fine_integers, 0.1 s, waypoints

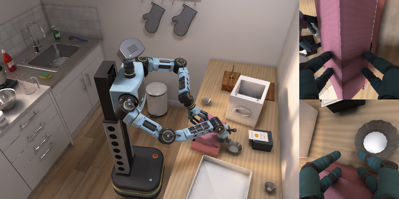R 676 -79 78, 42 35 -84, -4 -91 -41, 30, tips 19 -23 131, 19 23 131, -19 24 131, -19 -24 131. L 509 -11 123, 54 -12 -83, -81 19 -55, 57, tips 19 34 131, 19 -39 131, -19 -39 131, -19 35 131. Base. Camera 438 -1156 1306, -18 74 -65, 98 18 -7
67617,-7949,7824,-26755,1776,-5754,3024,1880,-2294,13083,1857,2350,13142,-1857,2368,13147,-1857,-2357,13092,50916,-1096,12250,-16856,21152,-6373,5681,1859,3417,13116,1857,-3884,13103,-1857,-3897,13084,-1857,3529,13098,0,0,0

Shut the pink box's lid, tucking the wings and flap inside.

67479,-7830,7364,-26703,1748,-5861,2949,1880,-2298,13080,1857,2338,13148,-1857,2269,13048,-1857,-2156,13092,50965,-1067,11717,-16964,21262,-6171,4265,1760,3446,13113,1857,-3266,13095,-1857,-3278,13074,-1857,3555,13108,6,-61,4
